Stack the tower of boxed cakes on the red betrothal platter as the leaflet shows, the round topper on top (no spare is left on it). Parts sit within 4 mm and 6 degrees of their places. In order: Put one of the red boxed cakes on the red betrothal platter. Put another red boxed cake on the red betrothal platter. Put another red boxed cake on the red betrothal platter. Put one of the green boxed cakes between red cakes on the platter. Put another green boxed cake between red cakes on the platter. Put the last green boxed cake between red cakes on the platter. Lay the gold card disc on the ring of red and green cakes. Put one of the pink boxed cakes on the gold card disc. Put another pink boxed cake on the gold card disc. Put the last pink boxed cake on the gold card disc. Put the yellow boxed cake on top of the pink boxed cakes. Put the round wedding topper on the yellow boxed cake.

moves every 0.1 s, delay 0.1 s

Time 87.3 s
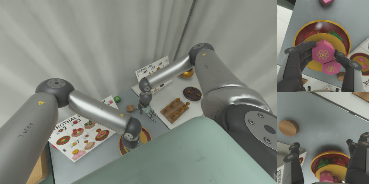C552 R514670327500600500589500455126t500425645i523599632m500573647r477600632e572556345 L495667272500600500408500539051t500536645i523473646m500467647r477468646e435562296

Rr500503497
Ri500501499r500503498 Lt500501500i500498500m500499500r500499500
L499500499t500501500i500498500m500499500r500499500
Rr500503497 Lt500503500i500496500m500497500r500497500
Rr500502498 Lt500507500i500491500m500494500r500492500
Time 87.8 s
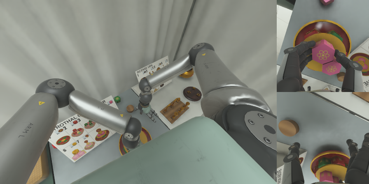C552 R514670327500600500589500455126t500425645i523603629m500574647r477601631e572556345 L495668272500600500408500539055t500538645i523472646m500465647r477467647e435562296

Rr500501499 Lt500510500i500485501m500491500r500489500
L500496499t500511500i500484501m500489500r500488500
L500492499t500510500i500486500m500490500r500489500
L500483499
L499476499t500503500
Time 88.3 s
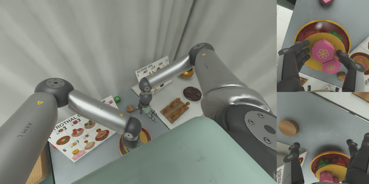C552 R514670327500600500589500455126t500425645i523603629m500574647r477603629e572556345 L495666272500600500408500539077t500548645i523455647m500454647r477454647e435561296

L495475499500498500500i500498500
L488478499500496500500
L475486501500490500500
L461495502500485500500
L449504503500481500500
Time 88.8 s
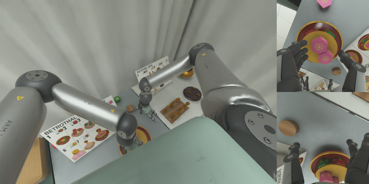C552 R513670327500600500589500455126t500425645i523603629m500574647r477603629e571556345 L489655272500600500405500532083t500551645i523450646m500451647r477450647e427553295

L442510504500478500500e438499475
L440518504500476500500
L441524504500477500500
L448526502500480500500
L458523502500484500500
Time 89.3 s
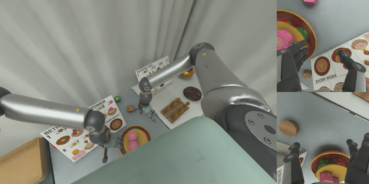C552 R514670327500600500589500455126t500425645i523603629m500574647r477603629e572556345 L457663276500600500401500488083t500551645i523450646m500451647r477450647e390556276

L473515501500490501500
L487507500500495501500
L496502500
hold
hold
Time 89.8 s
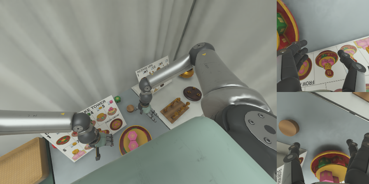C552 R514670327500600500589500455126t500425645i523603629m500574647r477603629e572556345 L447669277500600500403500475083t500551645i523450646m500451647r477450647e384558270

hold
hold
R500495499e499495500 L500495499e501493501
R500487499e499487500 L500488499e501486501
R500480499e499480500 L501481499e500480500
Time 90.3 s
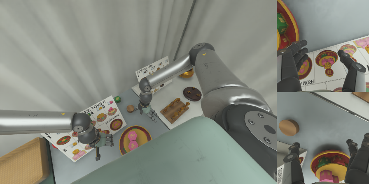C552 R514670327500600500589500455126t500425645i523603629m500574647r477603629e572557345 L447670277500600500403500475083t500551645i523450646m500451647r477450647e384559270

R500475499e499476500 L501475498e499476500
R500471499e500474500 L500471499e499472499
R500472499e500475500 L500472499e499474499
R500475499e500477500 L500475499e499476499
R500477499e499478500 L500477499e499477500
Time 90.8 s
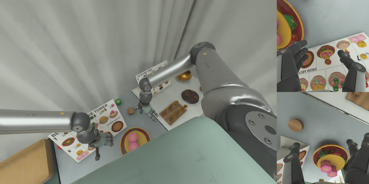C552 R514668327500600500589500455126t500425645i523603629m500574647r477603629e572556345 L447668277500600500403500475083t500551645i523450646m500451647r477450647e384558270

R500478499e499478500 L500479499e500478500
R500483499e498481500 L500484499e500482500
R500491499e498489500 L500490499e500490500
Le501497500
R500499499
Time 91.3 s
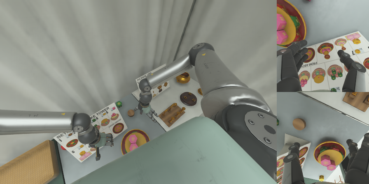C552 R514670327500600500589500455126t500425645i523603629m500574647r477603629e572556345 L446670277500600500403500475083t500551645i523450646m500451647r477450647e384558271

hold
hold
R500499498m500499500 L500500498
R499499495t500503500m500496500 L500501495500499500500
R497499490499500500500t500507500m500493500 L499503489
R493499478499500501500t500510500m500490500 L496510475500498500500e489517486
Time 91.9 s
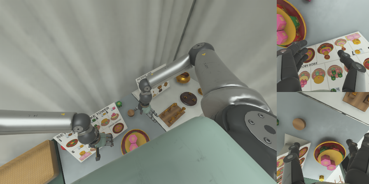C552 R514670327500600500589500455126t500425645i523603629m500572647r477603629e572556345 L446670276500600500403500475083t500551645i523450646m500451647r477450647e384558270

R488499465498500501500t500511500m500490500 L492516460501496500500e480532470
R482499452497500501500t500509499m500489500 L490522446501495500500e474543455
R479499444497500502500t500508499m500489500 L488525439500494500500e474547440
R479501440497500502500t500506500m500490500 L488526435500494500500e474543425
R480505440496500502500t500506500m500496500 L489526435501494499500e478530411
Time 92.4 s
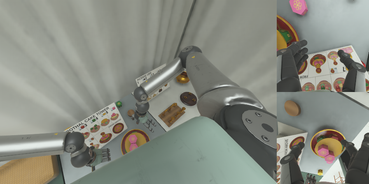C552 R506670307498600496589500455099t500439645i523603629m500556647r477603629e560561346 L442680254500600500405500467083t500551645i523450646m500451647r477450647e374576251

R480512442496500502500t500507500m500497500 L490526437500494500500e481517406
R481518446497500502500t500498500m500496500 L491525441500494500500e489503406
R483523449497500501500t500497500m500499500 L491523444500495500500e495492411
R484527449497500501500t500500499m500499500 L490523445501495500500e502488422
R483529448497500502500t500505500 L490521449501495500500e505489446
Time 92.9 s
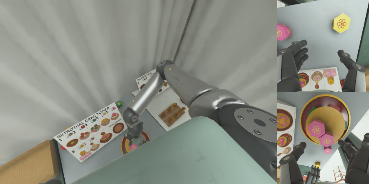C552 R495679275495599490589500455090t500442645i523603629m500550647r477603629e532581339 L436695218500600499410500456083t500551645i523450646m500450647r477450647e367583196

R481531444496500503500t500504500m500496500 L490519452501496500500e506492463
R481532444496500502500t500507500i500496503m500491500r500496503 L493515465501497500500e505496478
R481533444497500502500t500503500i500500499m500501500r500500501 L497509480501498500500
R483530450497500502500i500501499r500501499 L500503492
R487525461497500502500 L502501497
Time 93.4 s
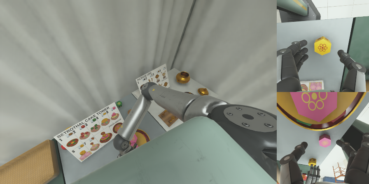C552 R485695248492598484589500455079t500448645i523600631m500545647r477600631e518599324 L431704200500600500413500451083t500551645i523450646m500450647r477450647e370582186

R492518475i500501500
R497510488
R500504496
hold
L501499500
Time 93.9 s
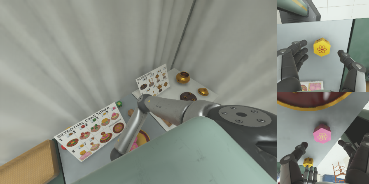C552 R480704235491598482589500455084t500448645i523603629m500550647r477603629e514607315 L432704199500600500413500451083t500551645i523450646m500450647r477450647e370582186

hold
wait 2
R502499500
R503500501 L502499500
R503500501
L502500500
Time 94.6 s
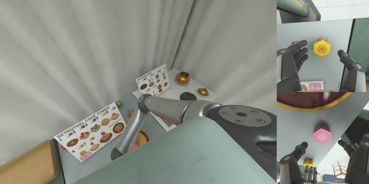C552 R481704236491598482589500455084t500448645i523602630m500550647r477603629e514607315 L432704200500600500413500451083t500551645i523450646m500450647r477450647e370582186

L502500500
hold
Rt500502500m500499500
R501503500t500505500m500496500
R500507500t500509500m500492500
R500511499t500511500m500490500
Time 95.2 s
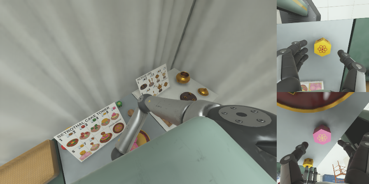C552 R481705236491598482589500455080t500450645i523602630m500548647r477603629e515607315 L432704200500600500413500451083t500551645i523450646m500450647r477450647e370582186

R501514499m500489500
R501516500t500507500m500488500e506509495
R501514500t500505500m500494500e512513495
R501511500t500507500m500495500e511511496
R502508500t500504500m500496500
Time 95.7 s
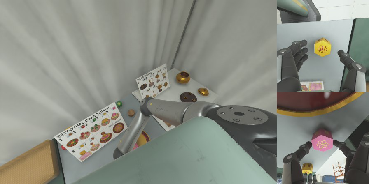C552 R480712236491598481589500455056t500461645i523602630m500534647r477603629e518611313 L432704200500600500413500451083t500551645i523450646m500450647r477450647e370582186

Rt500505500m500499500
Rt500502499m500496499r500499501
Rt500506499i500498502m500491498r500496503
Rt500509498i500494505m500485497r500494505
R501500500i500492506r500494505
Rt500509498i500493506r500494505
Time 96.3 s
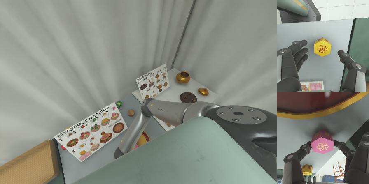C552 R480714236491598481589500455052t500463645i523600631m500533646r477599631e519613312 L432704200500600500413500451083t500551645i523450646m500450647r477450647e370582186

R501497499i500494505m500486497r500494505
R501494499i500493504r500493505
R501483499t500509499r500493504
R501471500i500497502r500493504
R503460502500502500500r500493504
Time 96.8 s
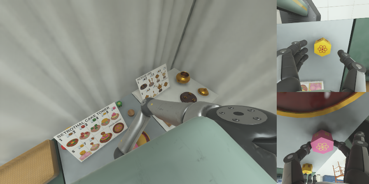C552 R480711236491598481589500455051t500464645i523588641m500532646r477590639e519612313 L432704200500600500413500451083t500551645i523450646m500450647r477450647e370582186

R505454507500505500500i500503498r500493504
R513452518500512500500r500493504
R522452532500520500500e521478531
R530456545500527500500r500496502e536474538
R535463553500532500500e550472538
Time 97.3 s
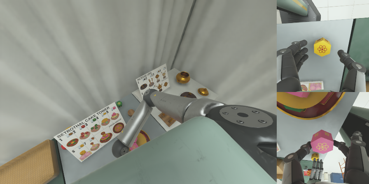C552 R486686244487598483580500440051t500464645i523586642m500532646r477581644e524603324 L432704200500600500413500451083t500551645i523450646m500450647r477450647e370582186

R537476555500534500500e564475532
R536488555500535500500e576478524
R533499550500532500500e579482513
R529506543500528500500e573485503
R520509529500519500500
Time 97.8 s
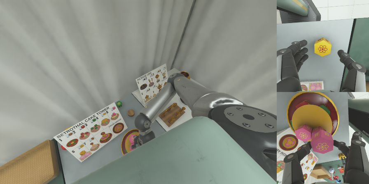C552 R503676273480598493530500405051t500464645i523585642m500532646r477579645e560591338 L432704199500600500413500451083t500551645i523450646m500450647r477450647e369582185

R511509516501510500500
R504506506
R501502501
R501500500500500500500
hold
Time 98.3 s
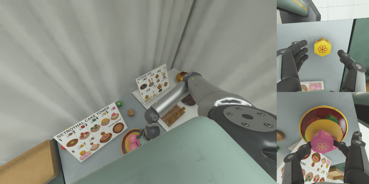C552 R509679282479598498512500401051t500464645i523585642m500532646r477578645e575589337 L432704200500600500413500451083t500551645i523450646m500450647r477450647e369582186

hold
R501499498
R500499498
R499499498
R499500498
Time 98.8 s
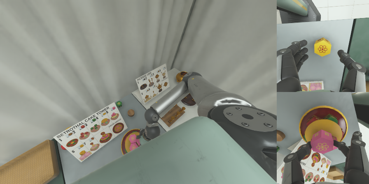C552 R508679281479598498512500401051t500464645i523585642m500532646r477578645e574589337 L432704200500600500413500451083t500551645i523450646m500450647r477450647e369582186

R500504498
R501508499
R502513500
R501516500
R501517499
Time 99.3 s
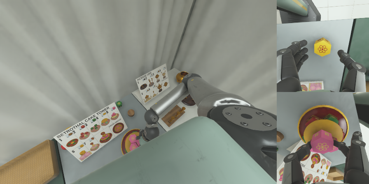C552 R508683281479598498512500401051t500464645i523585642m500532646r477578645e575591335 L432704200500600500413500451083t500551645i523450646m500450647r477450647e369582186

R501516499
R501513499
R501508500
R501504500
hold
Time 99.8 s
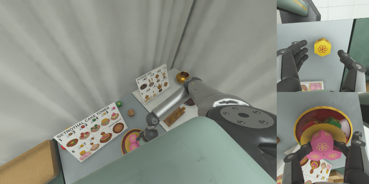C552 R508690281479598498512500401051t500464645i523586642m500532646r477578645e577594333 L432704200500600500413500451083t500551645i523450646m500450647r477450647e369582186

hold
R501499499
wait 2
R501500499t500506499i500502499m500491498 L501499501t500496500i500503500m500502500r500503500
R501501499t500501500i500501500m500498500 L500500503500499500500t500493500i500507500m500506500r500506500
Rt500499500m500501500 L500504504t500490500i500510500m500509500r500509500
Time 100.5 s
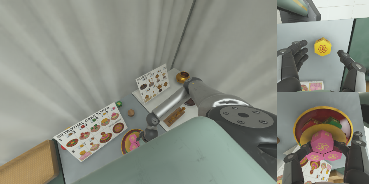C552 R508691281479598498512500401051t500464645i523586642m500533646r477578645e577594333 L432704200500600500413500451081t500550645i523451646m500451647r477451647e369582186

L500508504t500490500i500511500m500511500r500511500
Rt500499500m500501500 L501512502i500512500m500512500r500512500
Rt500499500i500501500m500501500 L501514500t500494500i500511500m500511500r500511500
Rt500495500i500502499m500504500r500502499 L501515499i500505500m500505500r500505500
R501499500t500492500i500508495m500509500r500512494 L501514499t500496500i500504500m500504500r500504500
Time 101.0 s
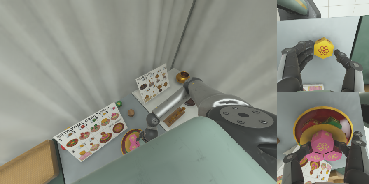C552 R508691281479598498512500401055t500462645i523585643m500535646r477579645e577594333 L431710201500600500413500450055t500539645i523467646m500466647r477466647e370586188

R501497500t500490500i500512491m500511500r500514492 L500510499t500499500i500500501m500501500r500501500
R501493499t500489500i500509493m500512500r500517489 L500506500t500497500i500502500m500503500r500502500
R501485499r500513490 L501503500t500493499i500503499m500505499r500503499
R501478500t500495500i500511491m500505500r500510492 L501501499t500491499i500504499m500506499r500504499
R506476503500500499500r500506495
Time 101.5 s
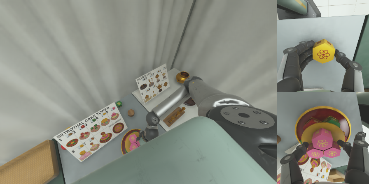C552 R508687281479598498512500401081t500450645i523592638m500548647r477598633e577593333 L431714201500600500413500450052t500537645i523470646m500467647r477469646e371589190

R515478507500500497500e502483508 Lt500491499i500503500m500507499r500504500
R529486516500500495500i500504496r500502498e519477505 L501498499i500503500m500508499r500505500
R542493524501500493500i500503497e536474499 L501496500
R552498529501500492500e545473491 L504489502
R555500531501500491500i500503498e547473487 L507482506
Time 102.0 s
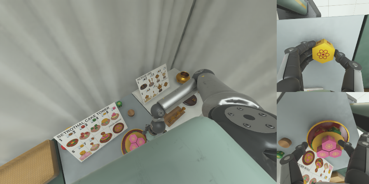C552 R523679289487599498512500401083t500449645i523599632m500549647r477602629e586583335 L432713201500600500413500450051t500536645i523473646m500467647r477470647e371589189

R551500529501500492500e541475484 L516476517500499500500
R542500523501500493500i500503497 L523474528
R526500515501500495500 L527477531500499500500
R512500507 L526481531500498500500
R505500503 L525482530
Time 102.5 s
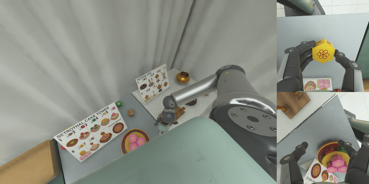C552 R543679301499600499512500401083t500449645i523602629m500549647r477602629e605572328 L442701214500600500414500448051t500536645i523473646m500467647r477470647e370589193

R503500500500500499500 L522484526
R502499499 L520486522500499501500e514531527
L519488519500499501500e518534534
L518489519500499500500e523533542
L518489520e525528556
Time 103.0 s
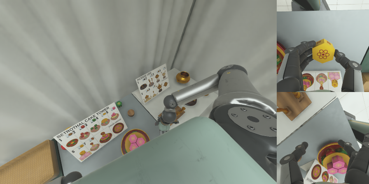C552 R545679302500600499512499401083t500449645i523603629m500549647r477602629e606571327 L454692227501600501415501447051t500536645i523473646m500467647r477470647e377603206

L518489520500499500500e524513580
L516489520e523495596
L513490519499499501500e526483591
L513490518e528479574
L520486524499498501500e535476570
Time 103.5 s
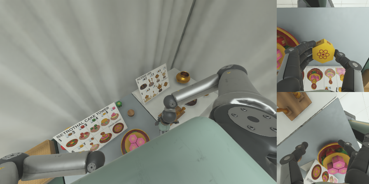C552 R544679302500600499512499401083t500449645i523603629m500549647r477602629e606571327 L463686238501600501416501445051t500536645i523473646m500467647r477470647e389607246

L530480535e547465576
L538479544499498501500e553452575
L540484548499497501500e552445562
L541490548500497500500e550445547
L541495548500498499500e544458531
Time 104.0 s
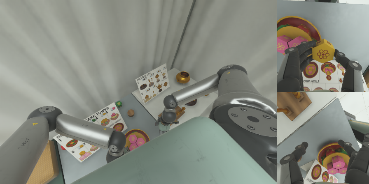C552 R544679301500600499512499401083t500449645i523603629m500549647r477602629e605571327 L481678260499600500419499442051t500536645i523473646m500467647r477470647e414586283

L538498544500498499500e533479516
L532499538e524492508
L523499529e518497504
L514499517501499499500
L506499507
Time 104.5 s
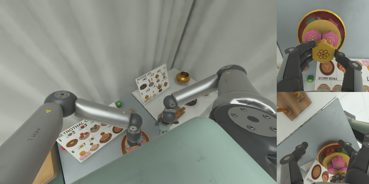C552 R544679301500600499512499401083t500449645i523603629m500549647r477602629e605571327 L498677280500600500420500440051t500536645i523473646m500467647r477470647e432574293

hold
hold
hold
hold
hold
R498499498 L498499498
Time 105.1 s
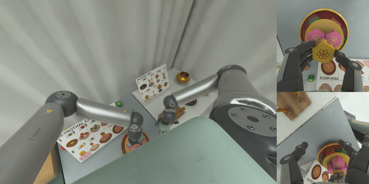C552 R544679301500600499512499401083t500449645i523603629m500549647r477602629e605571327 L499677282500600500420500439051t500536645i523473646m500467647r477470647e433575293

hold
hold
hold
L500500497
L500500496
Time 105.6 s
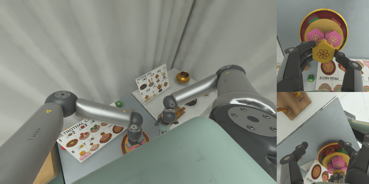C552 R544679301500600499512499401083t500449645i523603629m500549647r477602629e605571327 L499677281500600500420500439051t500536645i523473646m500467647r477470647e433575293

L500502495
L499505496
L499507497
L499508498
L499507498
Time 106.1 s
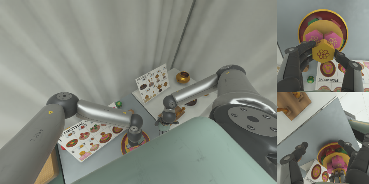C552 R544679301500600499512499401083t500449645i523603629m500549647r477602629e605571327 L499680280500600500420500439051t500536645i523473646m500467647r477470647e433576293

L500504499
L500502499
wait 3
Lt500496500i500501500m500504500r500502500
L500500499t500499500i500501500m500501500r500501500
Lt500501500i500499500m500499500r500499500
hold
Lt500501500i500498500m500499500r500498500
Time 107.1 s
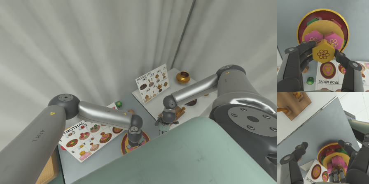C552 R544679301500600499512499401083t500449645i523603629m500549647r477602629e605571327 L499682280500600500420500439054t500538645i523472646m500466647r477469647e433578292

Lt500501500i500498500m500499500r500498500
L499500498t500505500i500493500m500495500r500494500
Lt500509500i500487500m500492500r500488500
L499497499t500511500i500485500m500490500r500487500
L500492499t500512499i500485500m500489499r500487499
L500481499t500512499i500487500m500488499r500488499
L498469501500500501500t500512500i500487500m500488500r500488500
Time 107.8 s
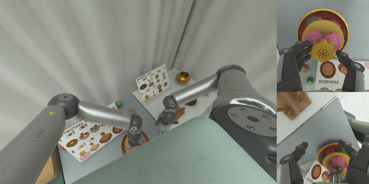C552 R544679301500600499512499401083t500449645i523603629m500549647r477602629e605571327 L499680280500600500420500439074t500548645i523457647m500456647r477456647e433577292

L491460508t500510500i500489500m500490500r500490500e493463508
L483455517e485449507
L471453528500499500500t500502500e470448500
L461455537e461444493
L452459541499498500500m500499500r500499500e459447486
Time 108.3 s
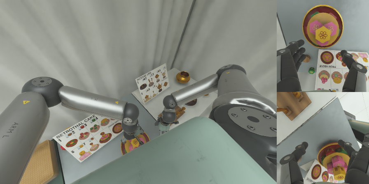C552 R544678301500600499512499401083t500449645i523603629m500549647r477602629e604571327 L491659288500600500421500439098t500559645i523443647m500443647r477443647e425556295

L449467540
L448481536500498500500
L445489535
L442497530500499500500e467492479
L440499526500499500500
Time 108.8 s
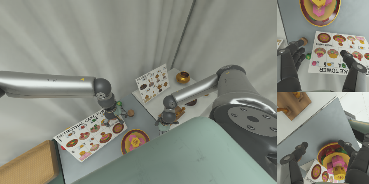C552 R544679301500600499512499401083t500449645i523603629m500549647r477602629e605571327 L465645310500600500422500437099t500559645i523442647m500442647r477442647e403540285

L438499522500498500500
L437499517
L435499512500498501500
L434500507
L435502502501499500500
